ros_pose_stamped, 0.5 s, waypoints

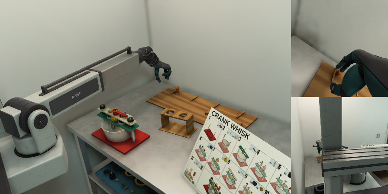R 852 297 974, 2 -1 -100, 100 7 2, 39, tips 15 20 122, 24 74 123, 6 74 123, -8 31 79, -18 32 70. Base. Camera -10 -1028 1701, 42 78 -47, 84 -53 -11
pose: {position: {x: 0.8516, y: 0.2972, z: 0.9742}, orientation: {x: 0.681, y: 0.732, z: 0.004, w: 0.010}}
gripper: {position: 0.0387}
thumb: {thumb_x: 0.0153, thumb_y: 0.0204, thumb_z: 0.1224}
index: {index_x: 0.0240, index_y: 0.0739, index_z: 0.1232}
middle: {middle_x: 0.0063, middle_y: 0.0742, middle_z: 0.1227}
ring: {ring_x: -0.0084, ring_y: 0.0315, ring_z: 0.0787}
little: {little_x: -0.0182, little_y: 0.0324, little_z: 0.0705}
base: {forward: 0.0000, left: 0.0000, turn_left: 0.000}

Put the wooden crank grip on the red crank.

pose: {position: {x: 0.9207, y: 0.2656, z: 0.9353}, orientation: {x: 0.706, y: 0.708, z: 0.007, w: 0.005}}
gripper: {position: 0.0390}
thumb: {thumb_x: 0.0155, thumb_y: 0.0205, thumb_z: 0.1224}
index: {index_x: 0.0239, index_y: 0.0740, index_z: 0.1232}
middle: {middle_x: 0.0063, middle_y: 0.0746, middle_z: 0.1228}
ring: {ring_x: -0.0084, ring_y: 0.0314, ring_z: 0.0778}
little: {little_x: -0.0179, little_y: 0.0327, little_z: 0.0703}
base: {forward: -0.0001, left: 0.0002, turn_left: 0.000}
